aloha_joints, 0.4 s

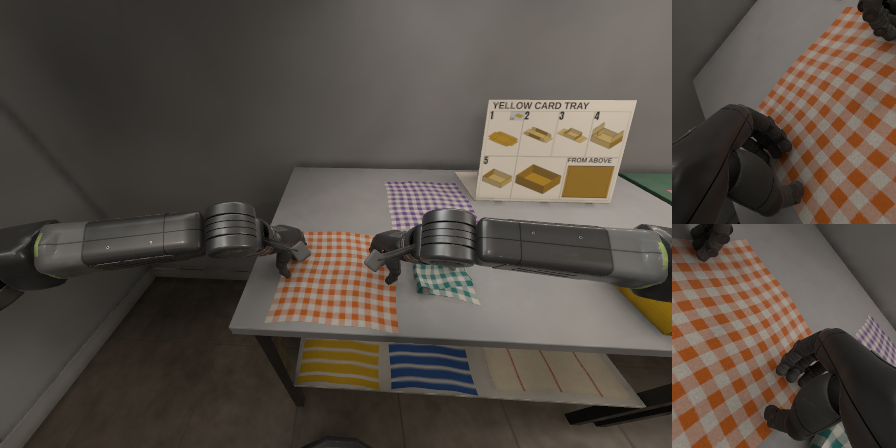R joints 104 42 -96 121 59 -67 64, 484 -83 855, 0 0 -100, 92 39 0, 35, tips 15 22 124, 21 72 125, 4 71 125, -13 72 122, -27 75 109. L joints 103 48 -95 122 58 -68 63, 491 126 855, 0 0 -100, -95 30 0, 35, tips 15 -21 124, 21 -72 125, 4 -72 125, -13 -73 122, -28 -74 109. Torso joints 184. Base. Head 3 32. Camera 165 5 1273, 75 4 -66, 5 -100 -1
[1.793, 0.844, -1.655, 2.127, 1.016, -1.183, 1.102, 0.37, 0.015, -0.021, 0.124, 0.021, -0.072, 0.125, 0.004, -0.072, 0.125, -0.013, -0.073, 0.122, -0.028, -0.074, 0.109, 1.816, 0.736, -1.681, 2.111, 1.022, -1.161, 1.116, 0.37, 0.015, 0.022, 0.124, 0.021, 0.072, 0.125, 0.004, 0.071, 0.125, -0.013, 0.072, 0.122, -0.027, 0.075, 0.109, 0.184, 0.000, 0.000, 0.000, 0.053, 0.559]

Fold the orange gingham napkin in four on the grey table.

[1.783, 0.842, -1.658, 2.122, 1.005, -1.177, 1.102, 0.38, 0.015, -0.022, 0.124, 0.021, -0.072, 0.125, 0.004, -0.072, 0.125, -0.013, -0.073, 0.122, -0.028, -0.074, 0.109, 1.806, 0.734, -1.685, 2.106, 1.011, -1.156, 1.117, 0.37, 0.015, 0.022, 0.124, 0.021, 0.071, 0.125, 0.004, 0.072, 0.125, -0.013, 0.072, 0.122, -0.027, 0.075, 0.109, 0.184, 0.000, 0.000, 0.000, 0.053, 0.559]
